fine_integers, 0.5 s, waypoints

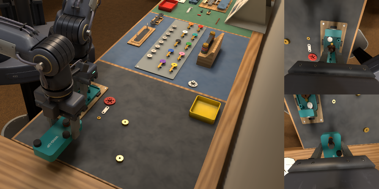R 582 22 73, 0 0 -100, 74 67 0, 57. L 425 97 38, 0 0 -100, -74 -67 0, 23. Base. Camera 1118 -33 643, -68 34 -65, 39 92 7
58198,2175,7271,12753,28673,-32,5738,42460,9698,3811,-28683,12781,90,2271,0,0,0

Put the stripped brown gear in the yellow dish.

58191,2172,7306,12751,28668,-37,5248,42481,9741,3207,-28696,12786,84,771,-3,-10,-4
